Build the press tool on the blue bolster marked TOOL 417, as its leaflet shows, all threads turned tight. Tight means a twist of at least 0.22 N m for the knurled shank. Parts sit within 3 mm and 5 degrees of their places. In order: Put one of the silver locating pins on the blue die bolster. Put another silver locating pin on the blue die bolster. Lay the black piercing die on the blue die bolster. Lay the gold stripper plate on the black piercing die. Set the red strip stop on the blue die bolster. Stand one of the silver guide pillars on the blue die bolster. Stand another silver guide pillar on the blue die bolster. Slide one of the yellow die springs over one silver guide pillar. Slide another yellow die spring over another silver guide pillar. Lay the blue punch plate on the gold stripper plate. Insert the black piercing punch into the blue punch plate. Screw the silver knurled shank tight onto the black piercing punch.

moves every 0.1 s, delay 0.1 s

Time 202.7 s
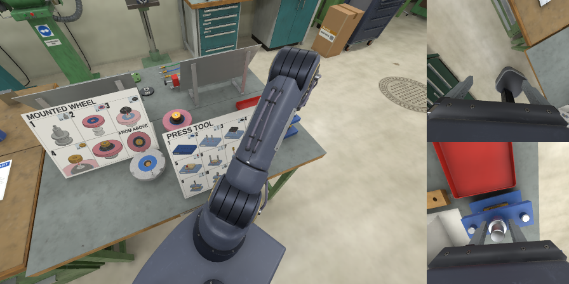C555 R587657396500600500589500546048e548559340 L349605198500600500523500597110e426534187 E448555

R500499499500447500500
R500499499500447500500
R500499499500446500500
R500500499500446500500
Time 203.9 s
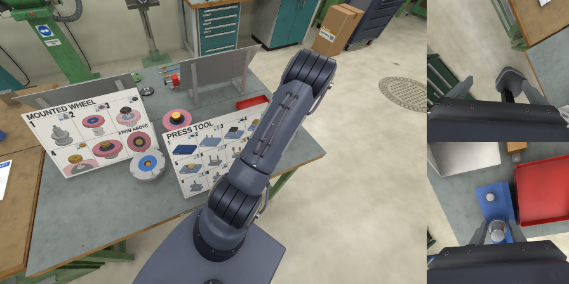C555 R587657395500600500472500596048e553559337 L349605198500600500523500597110e426534187 E448555

R500500499500500500462
hold
R500500499500504500500
R500500499500522500500
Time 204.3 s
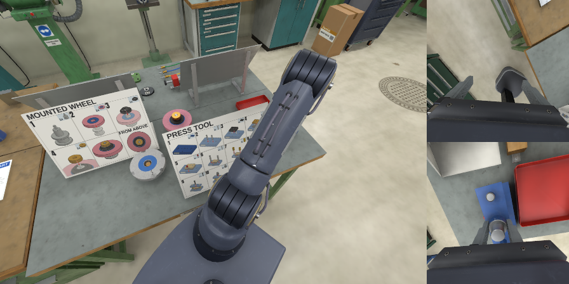C555 R587657395500600500473500596038e553559337 L349605198500600500523500597110e426534187 E448555

R500500499500542500500
R500500500500552500500
R500500500500553500500
R500500500500553500500
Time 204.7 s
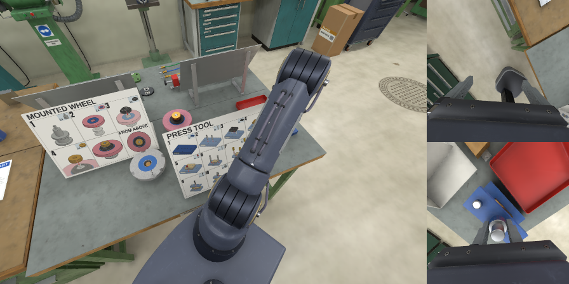C555 R587657395500600500533500594038e551559338 L349605198500600500523500597110e426534187 E448555

R500500500500554500500
R500500499500554500500
R500500499500554500500
R500500500500553500500
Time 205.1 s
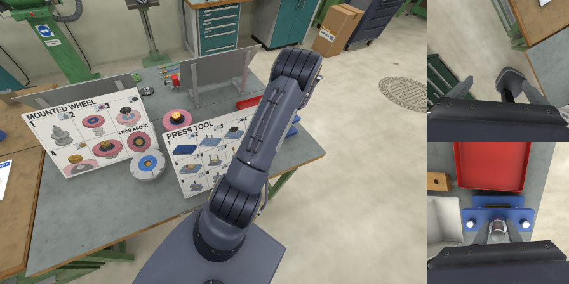C555 R587657395500600500591500542038e547559340 L349605198500600500523500597110e426534187 E448555

R500500500500553500500
R500500500500554500500
R501500499500554500500
R501500499500554500500
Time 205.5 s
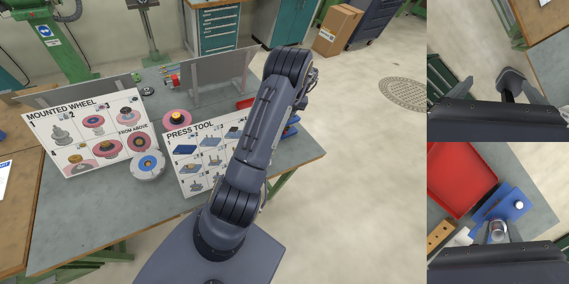C555 R587657395500600500590500456038e543559343 L349605198500600500523500597110e426534187 E448555

R501500500500554500500
R500500500500554500500
R500500500500552500500
R500500499500553500500
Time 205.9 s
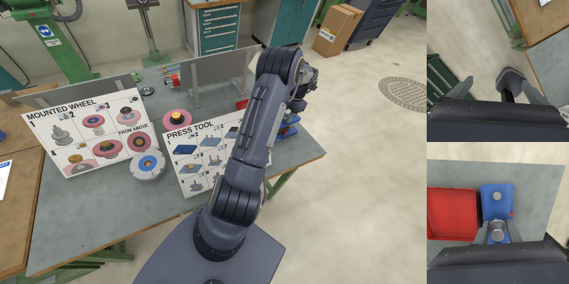C555 R587657396500600500540500408038e540560346 L349605198500600500523500597110e426534187 E448555

R501500499500554500500
R501500499500553500500
R501500499500553500500
R501500499500553500500
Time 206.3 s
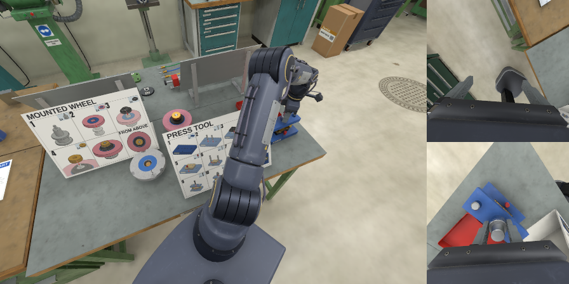C555 R587657395500600500463500407038e536562348 L349605198500600500523500597110e426534187 E448555

R500500499500554500500
R500500499500553500500
R500500499500554500500
R501500499500552500500
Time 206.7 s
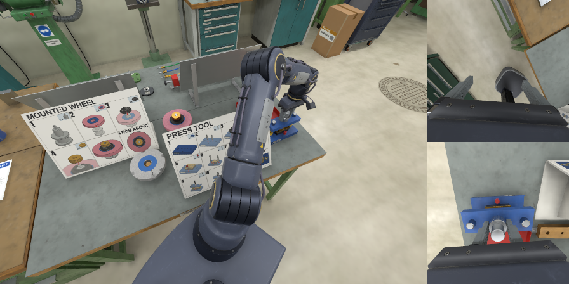C555 R587657395500600500407500463038e532564351 L349605198500600500523500597110e426534187 E448555

R501500499500553500500
R501500499500553500500
R500500499500550500500
R500500499500531500500
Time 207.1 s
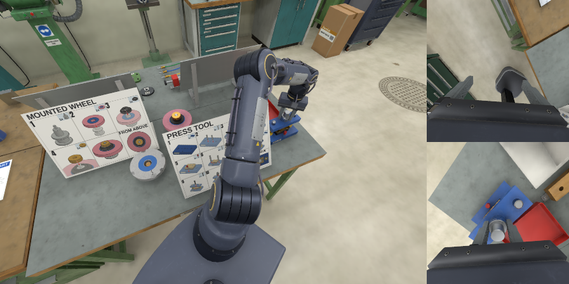C555 R587657395500600500408500539038e529567354 L349605198500600500523500597110e426534187 E448555

R500500499500511500500
hold
hold
R501500499500500500510
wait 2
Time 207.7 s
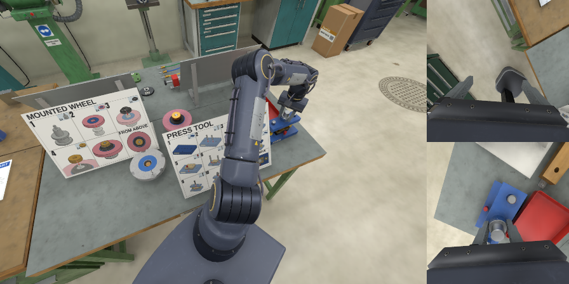C555 R587657395500600500417500556038e527568355 L349605198500600500523500597110e426534187 E448555

hold
hold
hold
R500499499500488500500
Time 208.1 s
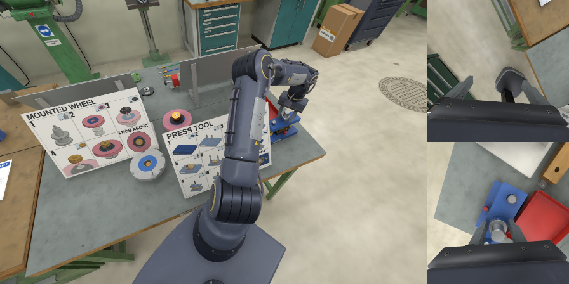C555 R587657395500600500417500556048e527568355 L349605198500600500523500597110e426534187 E448555

R500499499500466500500
R501499499500450500500
R501499499500446500500
R500499499500445500500
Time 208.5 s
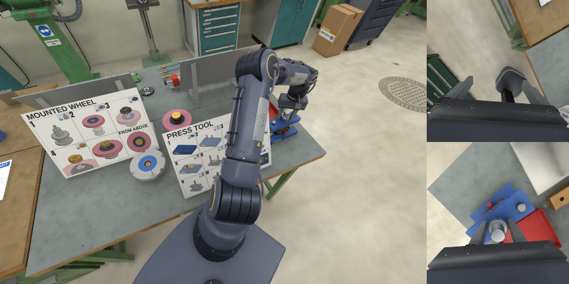C555 R587657395500600500400500506048e529566353 L349605198500600500523500597110e426534187 E448555

R500499499500444500500
R500499499500445500500
R501499499500445500500
R500499499500444500500
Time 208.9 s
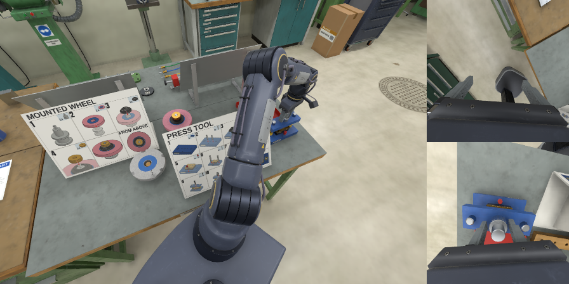C555 R587657396501600500428501430048e533563350 L349605198500600500523500597110e426534187 E448555

R500499499500445500500
R500499499500445500500
R500499499500445501500
R500499499500445501500
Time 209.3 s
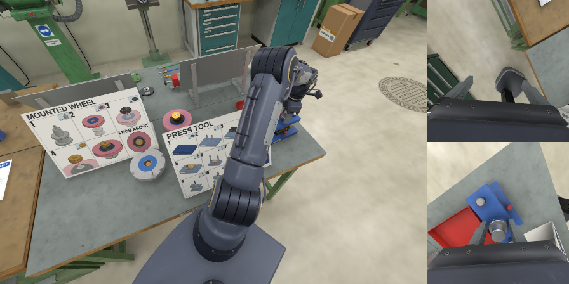C555 R587657396501600500502500400048e537561347 L349605198500600500523500597110e426534187 E448555

R500499499500445500500
R500499499500445500500
R500499499500445500500
R501499499500446500500
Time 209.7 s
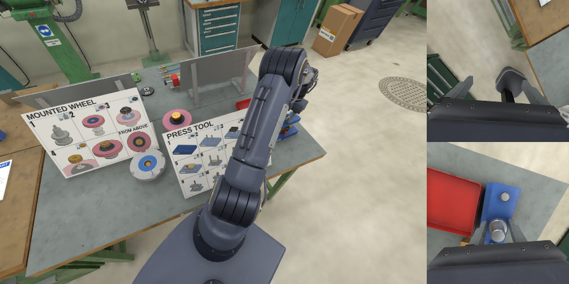C555 R587657395500600500575500434048e542560344 L349605198500600500523500597110e426534187 E448555

R500499499500445500500
R500499499500445500500
R500500499500444500500
R501500499500446500500
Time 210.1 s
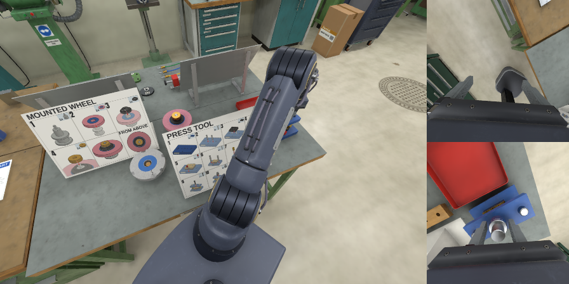C555 R587657395500600500598500521048e546559341 L349605198500600500523500597110e426534187 E448555

R500499499500445500500
R500499499501444500500
R500499499501444500500
R500499499500445500500
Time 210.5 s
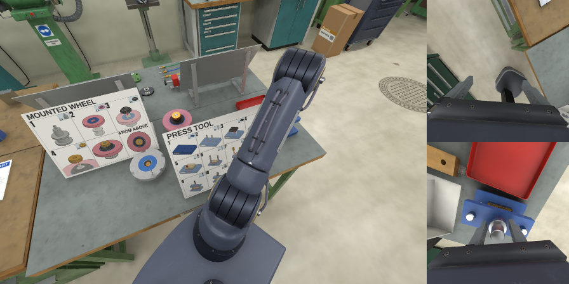C555 R587657395500600500559500581048e549559339 L349605198500600500523500597110e426534187 E448555

R500499499500446500500
R501499499500458500500
R501499499500478500500
hold
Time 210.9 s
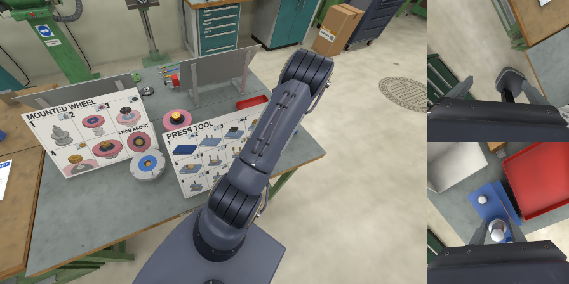C555 R587657396500600500495500600048e552559337 L349605198500600500523500597110e426534187 E448555

hold
R500500499500501500460
R500500499500501500460
R500499499500500500460
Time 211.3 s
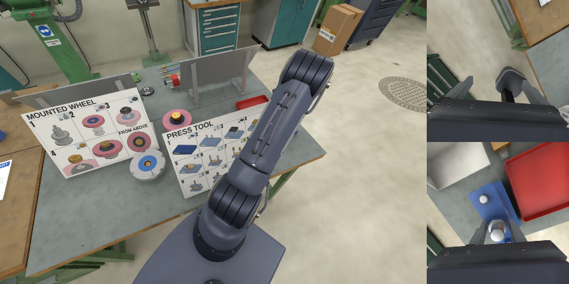C555 R587657396500600500494500600047e553559337 L349605198500600500523500597110e426534187 E448555

R500499499500500500460
hold
hold
R500499499500512500500
R500499499500534500500
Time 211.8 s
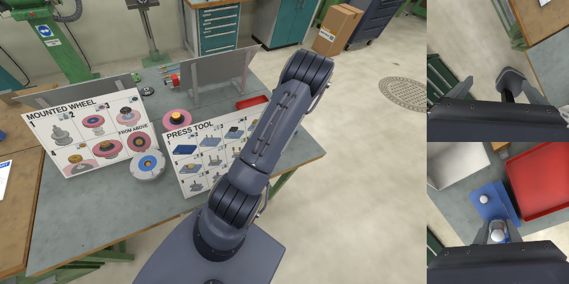C555 R587657395500600500496500600038e553559337 L349605198500600500523500597110e426534187 E448555

R500499499500549500500
R500499500500555500500
R500499500500555500500
R500499500500555500500
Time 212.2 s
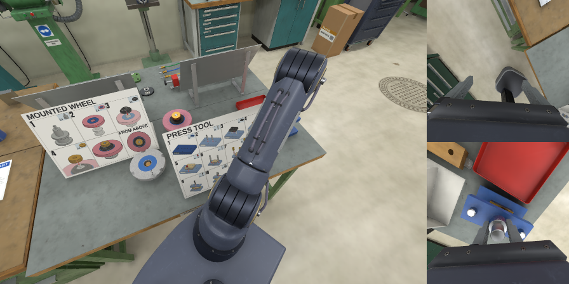C555 R587657395499600500571500570038e549559340 L349605198500600500523500597110e426534187 E448555

R500499500500555500500
R500499500500555500500
R500499500500555500500
R500499500500556500500
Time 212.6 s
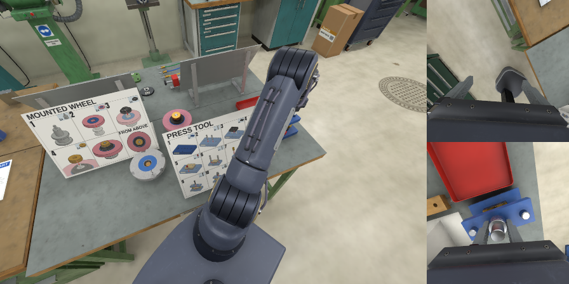C555 R587657395500600500600500496038e545559342 L349605198500600500523500597110e426534187 E448555

R501499500500555500500
R501499500500555500500
R501499500500556500500
R501499500500555500500
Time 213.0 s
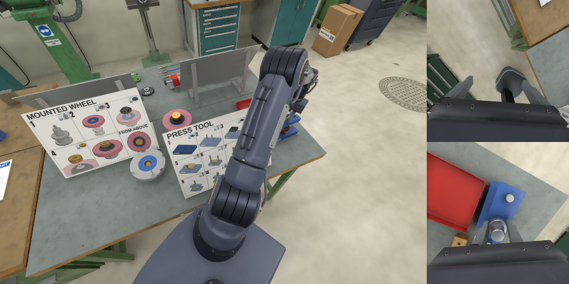C555 R587657395500600500572500430038e542560344 L349605198500600500523500597110e426534187 E448555

R501499500500554500500
R501499500500555500500
R501499500500556500500
R501499499500555500500
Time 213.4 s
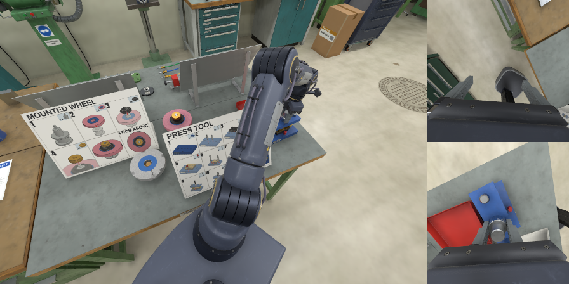C555 R587657395500600500499500400038e538561347 L349605198500600500523500597110e426534187 E448555

R501499499500556500500
R501499499500556500500
R501499499499555500500
R501499499499554500500
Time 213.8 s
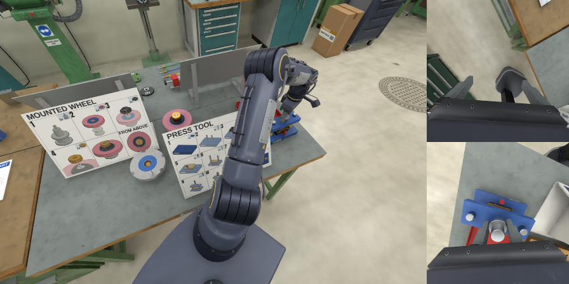C555 R587657395500600500425500434038e534563350 L349605198500600500523500597110e426534187 E448555

R501499499500555500500
R501499499500555500500
R501499499500554500500
R500499499500555500500
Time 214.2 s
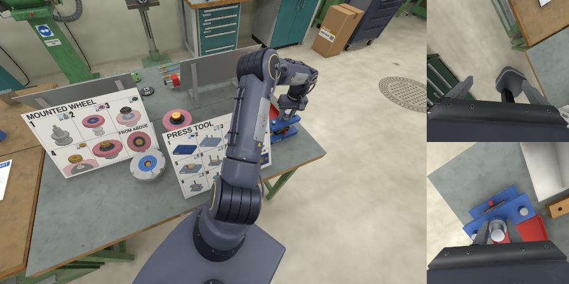C555 R587657395500600500400500510038e530566353 L349605198500600500523500597110e426534187 E448555

R500499499500543500500
R500499499500521500500
hold
hold
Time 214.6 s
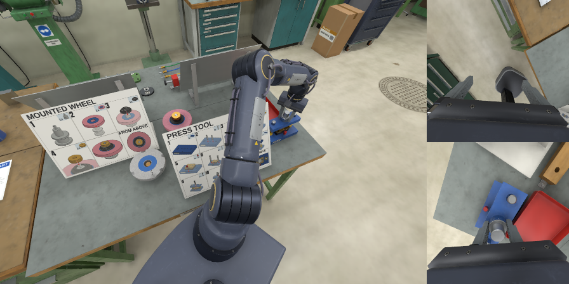C555 R587657395500600500417500556038e527568355 L349605198500600500523500597110e426534187 E448555

R500499499500500500511
hold
hold
hold
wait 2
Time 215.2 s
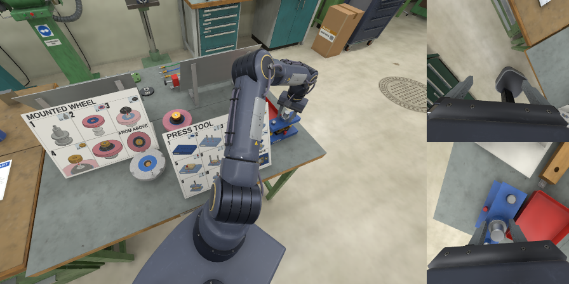C555 R587657395500600500417500556049e527568355 L349605198500600500523500597110e426534187 E448555

R501499499500496500500
R501499499500477500500
R501499499500456500500
R501499498500447500500
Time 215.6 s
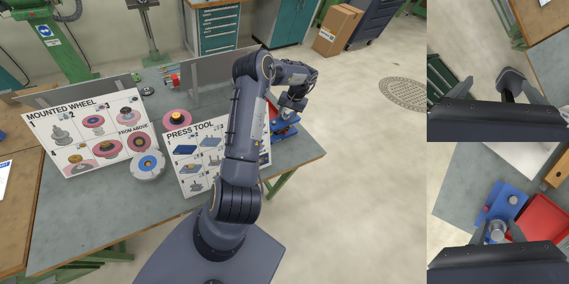C555 R587657396500600500410500543049e528568354 L349605198500600500523500597110e426534187 E448555

R500499498500445500500
R500499499500446500500
R500500499500446500500
R501499499500446500500
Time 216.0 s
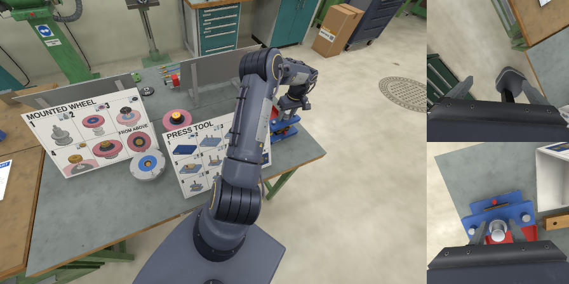C555 R587657395500600499407500464049e532564352 L349605198500600500523500597110e426534187 E448555

R500499499500445500500
R500499499500444500500
R500499499500444500500
R500499499500445501500
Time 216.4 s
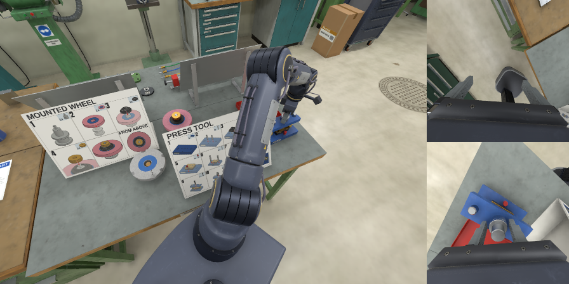C555 R587657395501600500463500407049e536562348 L349605198500600500523500597110e426534187 E448555

R500499499500446501500
R501499499500445500500
R500499499500444500500
R500499499500446500500
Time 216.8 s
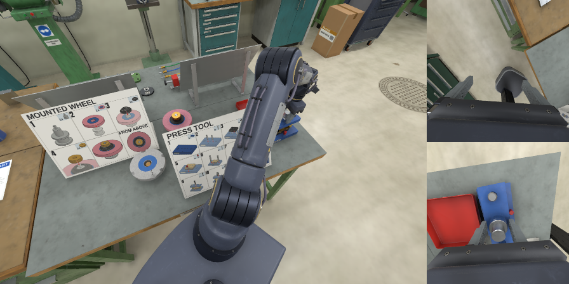C555 R587657396500600500543500410049e540560345 L349605198500600500523500597110e426534187 E448555

R501499499500445500500
R501499499500445500500
R500499499500445500500
R500499499500445500500
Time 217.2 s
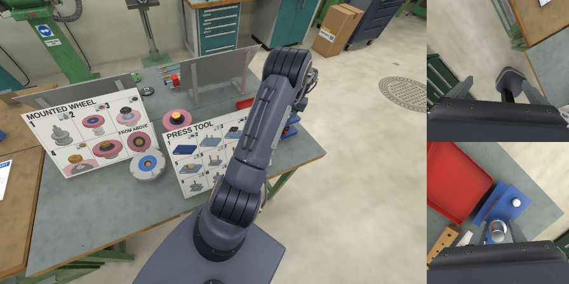C555 R587657395500600500595500470049e544559343 L349605198500600500523500597110e426534187 E448555

R500500499500445500500
R500500499500445500500
R500499499500446500500
R500499499500446501500
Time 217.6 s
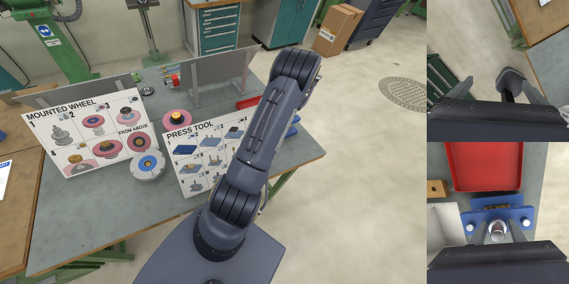C555 R587657396500600500586500550049e548559341 L349605198500600500523500597110e426534187 E448555

R500499499500444501500
R500499499500445500500
R500499499501449500500
R500499499501469500500
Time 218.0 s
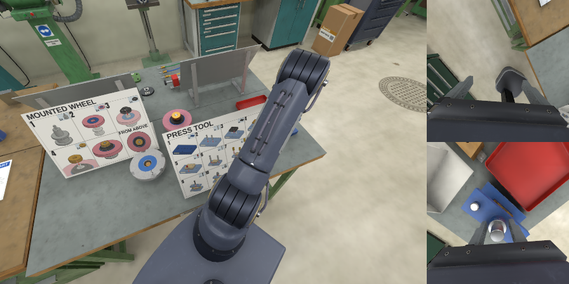C555 R587657396500600499513501599049e552559338 L349605198500600500523500597110e426534187 E448555

R500499499500488500500
hold
R501500499500500500460
R501500499500501500460
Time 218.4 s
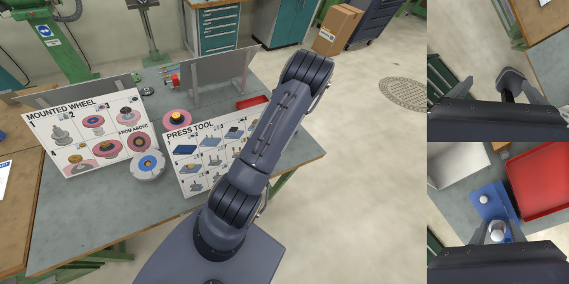C555 R587657396500600499493500600049e553559337 L349605198500600500523500597110e426534187 E448555

R500499499500501500460
hold
hold
R501500499500500500461
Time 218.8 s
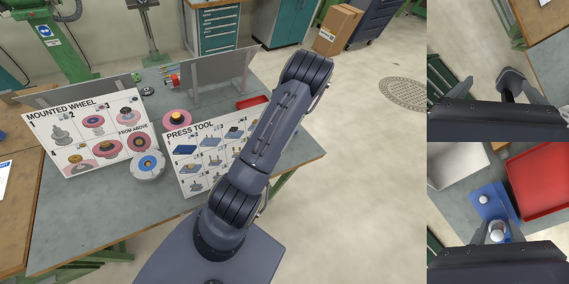C555 R587657395500600499494501600038e553559338 L349605198500600500523500597110e426534187 E448555

R501500499500504500500
R500500499500522500500
R500500499500542500500
R500500500500552500500
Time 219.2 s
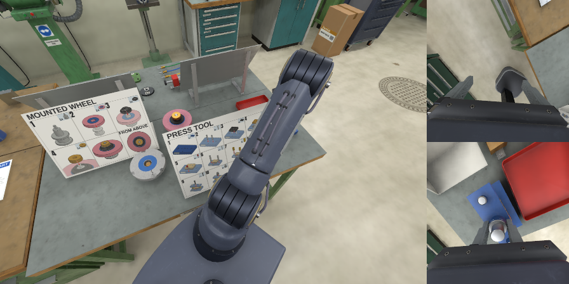C555 R587657395499600500516500599038e551559338 L349605198500600500523500597110e426534187 E448555

R500500500500552500500
R500500499500554500500
R500500499500554500500
R501500499500553500500
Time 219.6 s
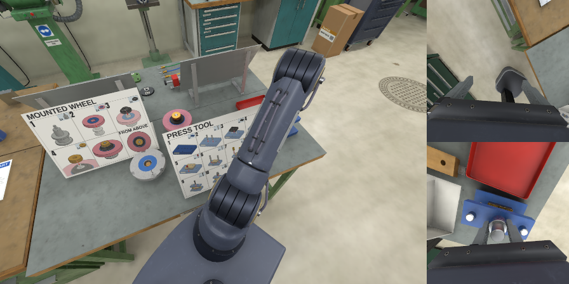C555 R587657395499600500582500557038e548559341 L349605198500600500523500597110e426534187 E448555

R501500499500552500500
R500500499500554500500
R500500499500554500500
R500500499500553500500
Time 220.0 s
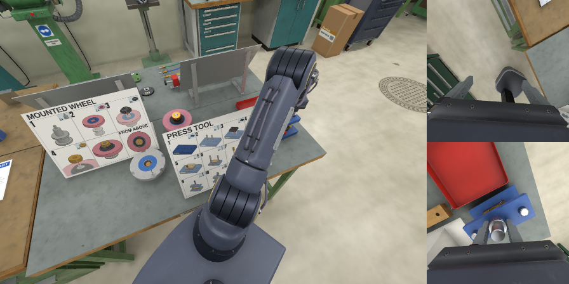C555 R587657395500600501598500482038e544559343 L349605198500600500523500597110e426534187 E448555

R500500499500553500500
R500500499500553500500
R501500499500554500500
R501500499500553500500
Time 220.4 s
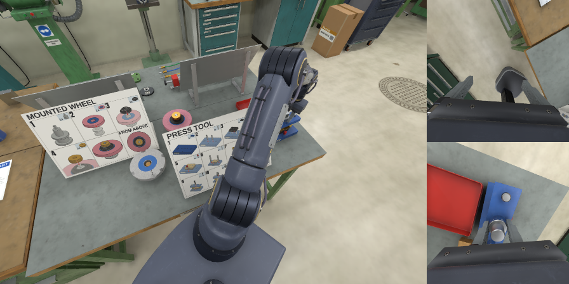C555 R587657395500600501564500423038e541560345 L349605198500600500523500597110e426534187 E448555

R500500499500552500500
R500500499500554500500
R500500499500552500500
R500500499500547500500
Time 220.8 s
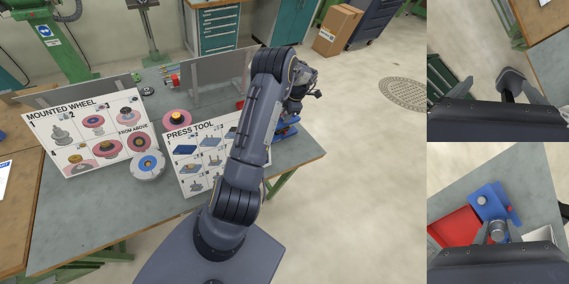C555 R587658395501600500480500402038e536562348 L349605198500600500523500597110e426534187 E448555

R500500499500542500500
R501500499500537500500
R501500499501535500500
R501500499500532500500
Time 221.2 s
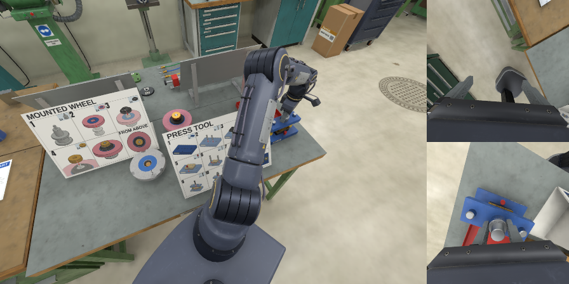C555 R587658395501600500433500426038e534563350 L349605198500600500523500597110e426534187 E448555

R501500499500529500500
R501499499500526500500
R501499499501522500500
R501499499500513500500
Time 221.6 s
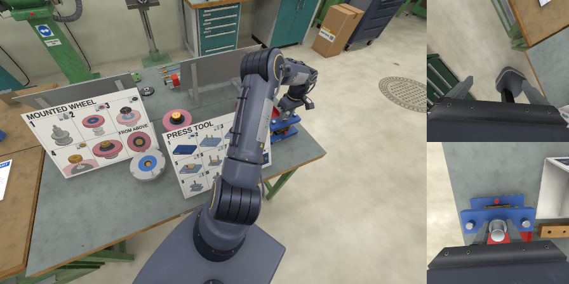C555 R587658395500600499408500461038e532565352 L349605198500600500523500597110e426534187 E448555

R501499499500505500500
hold
hold
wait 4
R502499499500511500500
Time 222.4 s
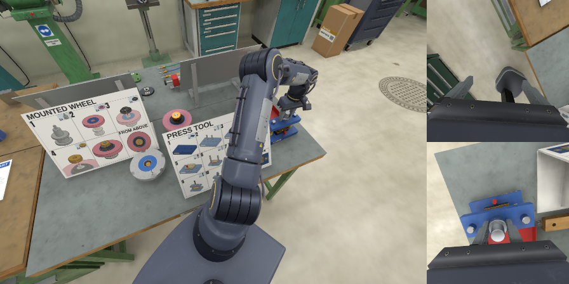C555 R587658395500600500404500471038e532565352 L349605198500600500523500597110e426534187 E448555

R502499499500519500500
R501499500500514499500
hold
R501500500
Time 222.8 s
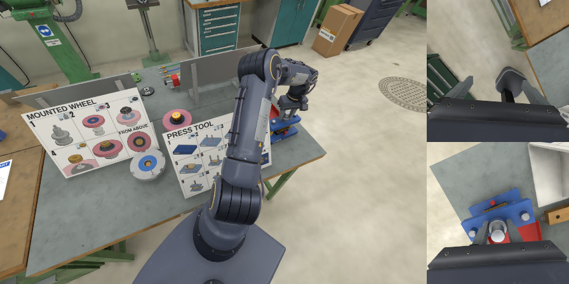C555 R587658395500600499401500488038e531566353 L349605198500600500523500597110e426534187 E448555

R501500500501501500500
hold
R501500500500503500500
R501500500500511500500
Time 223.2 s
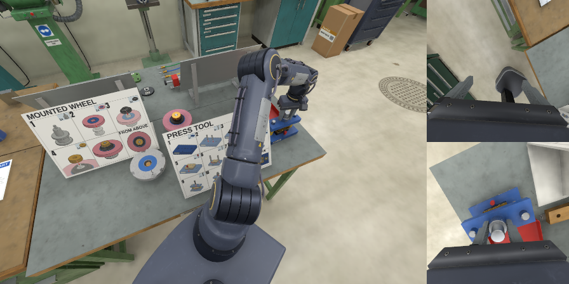C555 R587658395500600499401500489038e531566353 L349605198500600500523500597110e426534187 E448555

R501500500501517500500
R501500499501513500500
hold
R501499499500502500500
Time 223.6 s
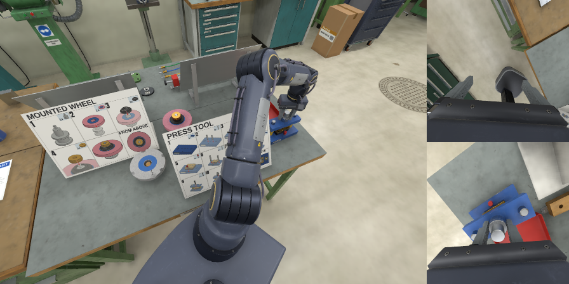C555 R587658395500600500400500505038e530566353 L349605198500600500523500597110e426534187 E448555

hold
hold
R501499499500510500500
R501499499500518500500
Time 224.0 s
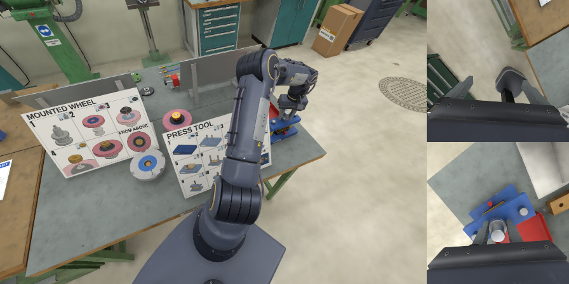C555 R587658395500600500400500506038e530566353 L349605198500600500523500597110e426534187 E448555

R501499500500514499500
R501500499500506500500
R501500499500502500500
hold
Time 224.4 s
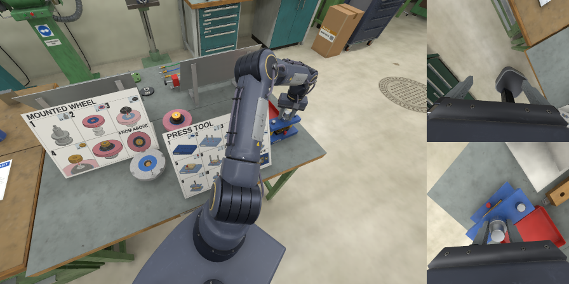C555 R587658395500600500403500523038e529567354 L349605198500600500523500597110e426534187 E448555

R501500499500502500500
R501500499500510500500
R501500499500518500500
R501500499500514500500
